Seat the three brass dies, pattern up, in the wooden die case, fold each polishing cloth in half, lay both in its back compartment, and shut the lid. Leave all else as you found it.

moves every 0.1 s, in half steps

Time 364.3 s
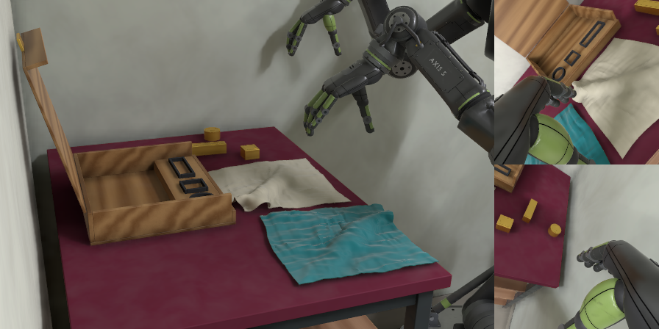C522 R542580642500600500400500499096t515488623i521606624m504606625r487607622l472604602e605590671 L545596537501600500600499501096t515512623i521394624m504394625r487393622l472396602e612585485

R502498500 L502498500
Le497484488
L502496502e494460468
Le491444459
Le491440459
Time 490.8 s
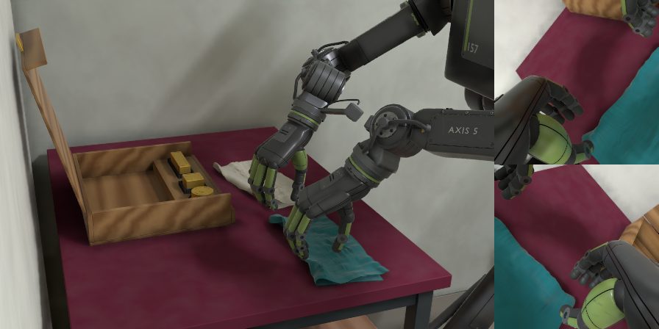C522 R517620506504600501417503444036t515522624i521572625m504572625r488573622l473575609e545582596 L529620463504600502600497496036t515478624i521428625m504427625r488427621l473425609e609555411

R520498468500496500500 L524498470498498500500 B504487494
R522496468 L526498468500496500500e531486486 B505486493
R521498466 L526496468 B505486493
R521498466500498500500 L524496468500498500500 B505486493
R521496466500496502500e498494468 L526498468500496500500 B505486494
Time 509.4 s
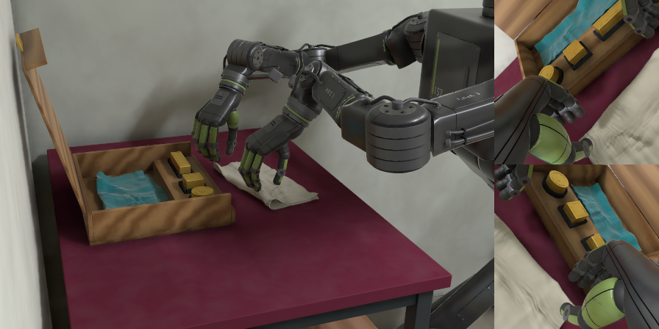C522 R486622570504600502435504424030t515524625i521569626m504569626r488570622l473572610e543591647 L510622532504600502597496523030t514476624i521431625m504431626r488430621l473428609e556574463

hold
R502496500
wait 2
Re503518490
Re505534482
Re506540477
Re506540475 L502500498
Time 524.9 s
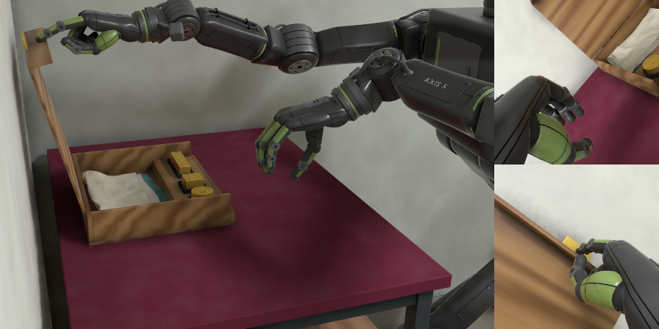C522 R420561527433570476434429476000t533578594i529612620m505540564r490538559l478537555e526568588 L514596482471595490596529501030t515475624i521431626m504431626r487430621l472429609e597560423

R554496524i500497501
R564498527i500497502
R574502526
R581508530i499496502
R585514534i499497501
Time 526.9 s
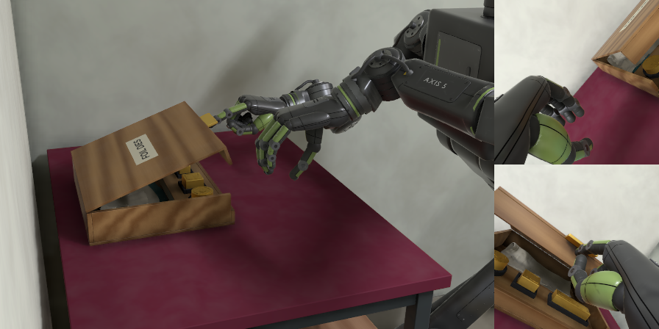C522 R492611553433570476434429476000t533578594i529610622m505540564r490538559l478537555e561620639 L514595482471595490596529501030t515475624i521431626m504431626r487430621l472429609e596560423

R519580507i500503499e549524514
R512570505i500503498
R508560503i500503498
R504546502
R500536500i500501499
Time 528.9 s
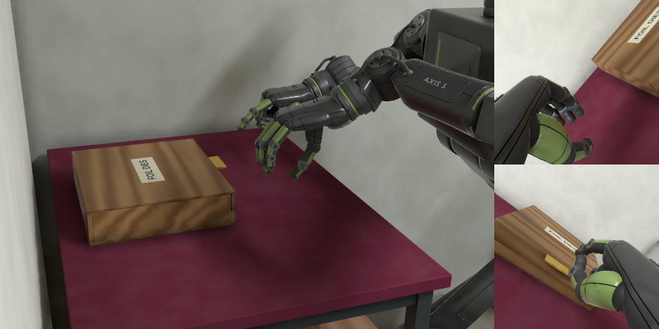C522 R509608559453587483419450471000t533578594i529610621m505540564r490538559l478537555e559618641 L514596482471595490596529501030t515475624i521431626m504431626r487430621l472429609e596560423

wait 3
R500500500
hold
hold
R502498500
Rt500497504i500500501m500500502
Rt498479520i497499502m500499517r500497508l501499502
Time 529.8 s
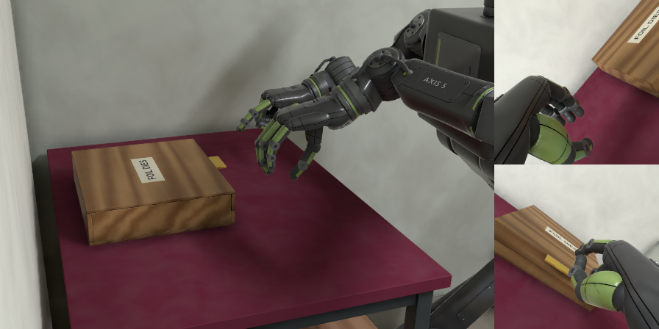C522 R508609559453587483419450471000t533578595i529610621m505540564r490538559l478537555e560618640 L514596482471595490596529501030t515475624i521431626m504431626r487430621l472429609e596560423

Rt492451531i495497503m500516546r499501534l502496519
Rt487426526i493496502m499544557r498535560l499513546
Rt487437512m499564542r497565553l494550550
Rt488454499m499552517r498562528l493565530
Rt493477495l496551504
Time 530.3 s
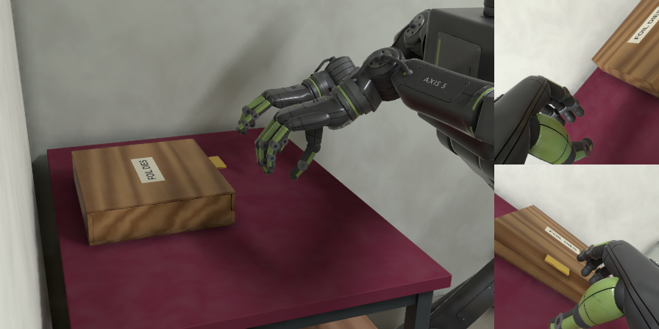C522 R508609559453587483419450471087t519499626i521606624m504596626r488590624l474577610e560618640 L514596482471595490596529501030t515475624i521431626m504431626r487430621l472429609e596560423

Rt496488497m500510499r500515498l498526493
Rr500509499l500511495
Rr500506499l500506497
hold
hold
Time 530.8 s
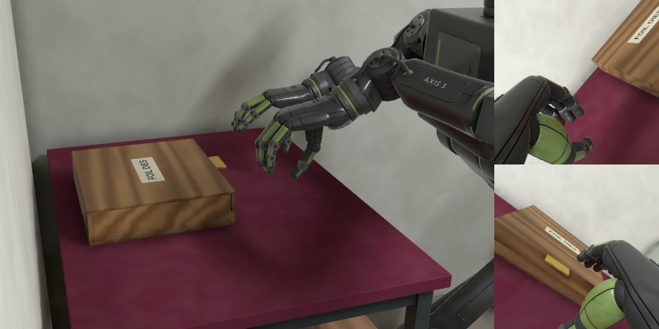C522 R508609559453587483419450471096t515487623i521606624m504606625r487607622l472604602e560618640 L514596482471595490596529501030t515475624i521431626m504431626r487430621l472429609e596560423

hold
hold
hold
hold
hold
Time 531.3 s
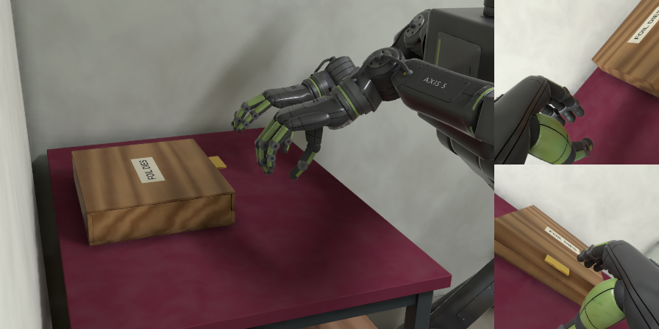C522 R508609559453587483419450471096t515487623i521606624m504606625r487607621l472604602e560618640 L514596482471595490596529501030t515475624i521431626m504431626r487430621l472429609e596560423

hold
hold
hold
hold
hold
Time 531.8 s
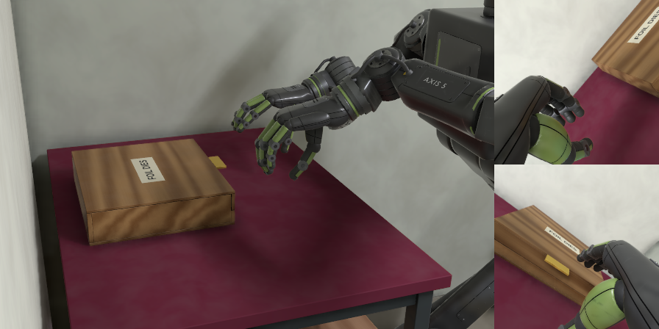C522 R508609559453587483419450471096t515487623i521606624m504606625r487607621l472604602e560618640 L514596482471595490596529501030t515475624i521431626m504431626r487430621l472429609e596560423

done
